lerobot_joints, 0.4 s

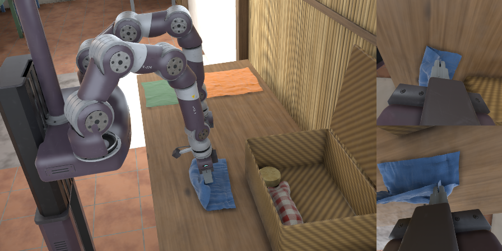R joints -23 35 64 71 -1 2 28, 388 -50 97, 13 5 -99, -7 -100 -6, 2. L joints -4 57 19 101 -2 2 89, 411 164 108, 2 0 -100, 99 -13 2, 2. Torso joints 885. Base. Camera 204 -1091 1011, 10 83 -54, 98 -17 -8
{"right_j1.pos": -23.0, "right_j2.pos": 34.6, "right_j3.pos": 64.4, "right_j4.pos": 70.9, "right_j5.pos": -1.4, "right_j6.pos": 2.1, "right_j7.pos": 28.4, "right_grip.pos": 3, "left_j1.pos": -4.1, "left_j2.pos": 57.1, "left_j3.pos": 18.5, "left_j4.pos": 101.1, "left_j5.pos": -2.4, "left_j6.pos": 2.1, "left_j7.pos": 89.3, "left_grip.pos": 2, "t1.pos": 884.7, "forward.pos": 0.0, "left.pos": 0.0, "turn_left.pos": 0.0}

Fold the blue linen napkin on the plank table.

{"right_j1.pos": -20.7, "right_j2.pos": 42.7, "right_j3.pos": 57.3, "right_j4.pos": 66.9, "right_j5.pos": -0.2, "right_j6.pos": 9.5, "right_j7.pos": 26.7, "right_grip.pos": 6, "left_j1.pos": -5.3, "left_j2.pos": 62.0, "left_j3.pos": 16.1, "left_j4.pos": 94.4, "left_j5.pos": -1.2, "left_j6.pos": 7.1, "left_j7.pos": 87.2, "left_grip.pos": 0, "t1.pos": 885.5, "forward.pos": 0.1, "left.pos": 0.0, "turn_left.pos": 0.0}
